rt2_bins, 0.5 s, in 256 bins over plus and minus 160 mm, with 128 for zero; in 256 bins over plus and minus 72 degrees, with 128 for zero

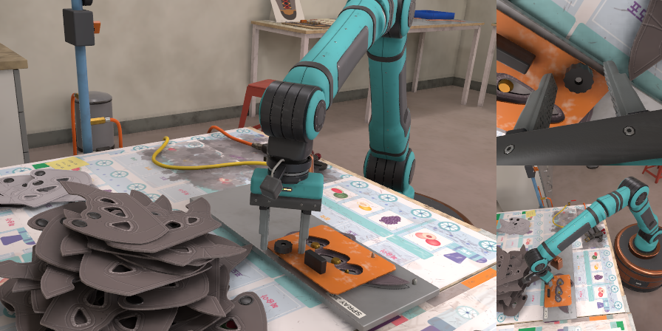R 925 109 40, 0 0 -100, 44 -90 0, 50. Base. Camera 1594 471 464, -78 -51 -36, -56 83 4

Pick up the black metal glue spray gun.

0 110 115 166 123 113 156 69 128 128 128
